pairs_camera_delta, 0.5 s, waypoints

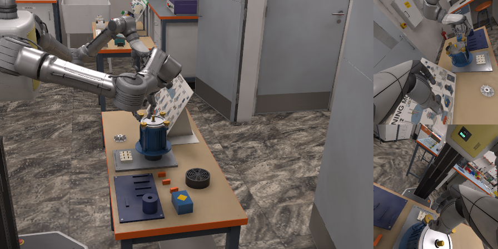R -178 -36 1758, -4 90 43, -100 -1 -6, 26, tips 15 30 134, 25 73 135, 6 72 135, -10 43 71. L -224 -257 2054, -4 90 43, -78 -30 55, 18, tips 16 -27 122, 17 -75 123, 7 -47 80, -11 -43 71. Base. Camera 963, 4 -90 -43

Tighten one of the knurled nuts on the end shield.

R: position x=+0 y=+8 z=+3 rotation rx=-0.2 ry=-0.2 rz=+0.0 grip=+2 thumb thumb_x=+0 thumb_y=-1 thumb_z=+0 index index_x=+0 index_y=+0 index_z=+1 middle middle_x=+0 middle_y=+1 middle_z=+0 ring ring_x=-1 ring_y=+0 ring_z=+1 | L: position x=+0 y=+0 z=+0 thumb thumb_x=+0 thumb_y=+0 thumb_z=+0 index index_x=+0 index_y=+0 index_z=+0 middle middle_x=+0 middle_y=+0 middle_z=+0 ring ring_x=+0 ring_y=+0 ring_z=+0 | base forward=+0 left=+0 turn_left=+0.0
